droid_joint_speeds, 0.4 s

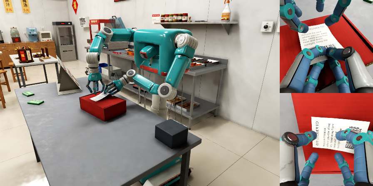R joints 100 11 -111 55 -59 64 85, 522 -8 140, -1 0 -100, -85 52 1, 48, tips 0 -31 123, 30 0 123, 0 31 123, -31 0 123. L joints 28 8 -62 103 152 75 22, 452 -22 109, 87 -18 -45, 19 -73 66, 0, tips 0 8 122, 8 0 124, 0 -6 124, -7 0 123. Torso joints 510. Base. Camera 913 1084 547, -52 -78 -35, -83 56 -1

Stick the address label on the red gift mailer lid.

[-0.15, -0.12, -0.04, -0.16, -0.05, -0.07, -0.04, 0.61, 0.000, 0.000, 0.000, 0.000, 0.000, 0.000, 0.000, 0.000, 0.000, 0.000, 0.000, 0.000, -0.01, 0.00, -0.01, -0.01, -0.02, -0.02, 0.01, 1.00, -0.003, 0.002, 0.001, 0.001, 0.000, 0.002, 0.000, 0.000, 0.000, 0.000, 0.000, 0.000, 0.000, 0.000, 0.000, 0.000]
